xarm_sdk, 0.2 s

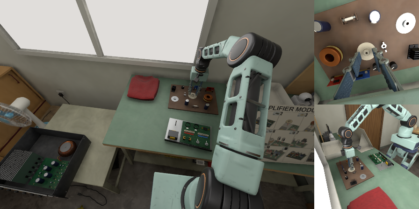R 649 -32 48, 0 0 -100, 6 100 0, 35. Base. Camera -5 143 697, 62 7 -78, 11 -99 0
arm.set_servo_cartesian([649.3, -32.4, 47.5, 180.0, 0.0, 176.8])
arm.set_gripper_position(215)
base.move(0.0, 0.0, 0.0)

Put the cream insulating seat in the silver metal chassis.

arm.set_servo_cartesian([649.4, -32.2, 37.2, 180.0, 0.0, 176.8])
base.move(0.0, -0.1, 0.0)
